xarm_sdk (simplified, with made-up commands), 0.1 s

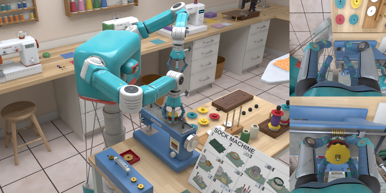R 424 -184 236, 1 0 -100, 23 -97 0, 50, tips 0 -32 123, 30 0 123, 0 31 123, -33 0 123. L 367 107 362, 0 0 -100, 98 19 1, 41, tips 0 27 123, 28 0 124, 0 -27 123, -28 0 123. Base. Camera 702 -1425 1058, -29 83 -49, 95 33 0
right.set_servo_cartesian([423.6, -184.2, 235.6, 179.9, -0.4, 13.5])
right.set_gripper_position(338)
right.move_thumb(0.0, -32.0, 123.0)
right.move_index(30.4, 0.0, 123.0)
right.move_middle(0.0, 31.5, 123.1)
right.move_ring(-33.0, 0.0, 123.2)
left.set_servo_cartesian([367.3, 106.8, 362.3, 179.7, -0.1, 101.2])
left.set_gripper_position(278)
left.move_thumb(0.0, 27.2, 123.2)
left.move_index(27.5, 0.0, 123.6)
left.move_middle(0.0, -27.4, 123.3)
left.move_ring(-27.5, 0.0, 122.8)
base.move(0.0, 0.0, 0.0)

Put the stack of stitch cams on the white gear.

right.set_servo_cartesian([423.7, -184.5, 252.5, 179.9, -0.5, 13.5])
right.set_gripper_position(414)
right.move_thumb(0.0, -37.5, 123.0)
right.move_index(37.5, 0.0, 123.0)
right.move_middle(0.0, 38.0, 123.1)
right.move_ring(-38.5, 0.0, 123.2)
left.set_servo_cartesian([367.2, 106.9, 362.4, 179.7, -0.1, 101.2])
left.move_thumb(0.0, 28.1, 123.2)
left.move_index(27.7, 0.0, 123.5)
left.move_middle(0.0, -27.3, 123.2)
left.move_ring(-27.7, 0.0, 122.7)
base.move(0.1, 0.0, 0.0)
